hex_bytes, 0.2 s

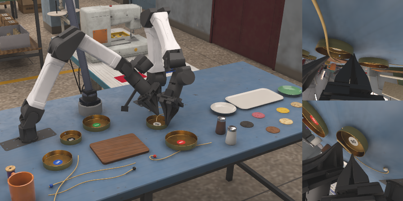R 31 741 1453, 69 72 -8, -58 62 52, 0. L 74 761 1409, -32 77 -56, 88 2 -48, 2. Camera 782, 1 43 90, 100 -1 0

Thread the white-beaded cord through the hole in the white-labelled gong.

82380E84E8C48919F2FFF800800800800800800FFF
